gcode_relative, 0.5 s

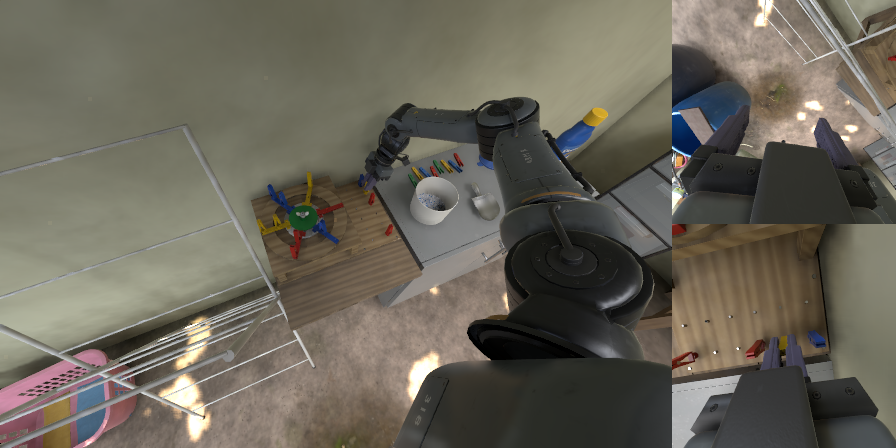R 436 -589 63, 19 29 -94, 84 -54 1, 11. L 320 250 554, 0 0 -100, 0 -100 0, 94. Base. Head -55 62. Camera 197 -53 835, 27 -39 -88, -82 -58 0

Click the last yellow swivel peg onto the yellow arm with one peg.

T1 G91 G1 X-21.6 Y53.3 Z92.3 A0.1 B0.1 C8.9 S0.2
